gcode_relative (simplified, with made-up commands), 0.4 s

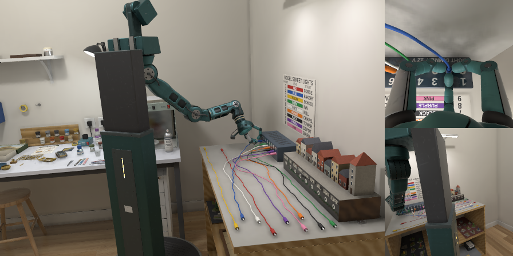R 475 -462 40, 32 -54 -78, 94 11 31, 14, tips 0 -16 137, 14 8 136, -13 7 136. Base. Camera -1257 -938 572, 86 45 -24, 44 -89 -7

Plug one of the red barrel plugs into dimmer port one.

G91 G1 X-2.8 Y5.3 Z13.6 A0.0 B0.0 C1.0 S15.2
